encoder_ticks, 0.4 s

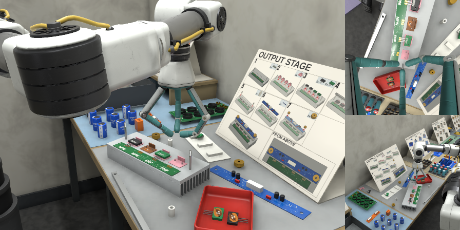R joints 69 92 -55 117 -87 95 -145, 387 -415 885, 0 0 -100, 98 -18 0, 18, tips 0 -15 167, 13 7 167, -13 8 167. Torso joints 249. Base. Camera -59 -1003 1246, 55 75 -36, 80 -59 0
2831,3099,1421,3376,1061,3128,398,18,0,-15,167,13,7,167,-13,8,167,249,0,0,2048

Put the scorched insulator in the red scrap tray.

2813,2967,1405,3457,1000,3132,401,18,0,-16,167,14,7,167,-13,7,167,249,0,0,2048
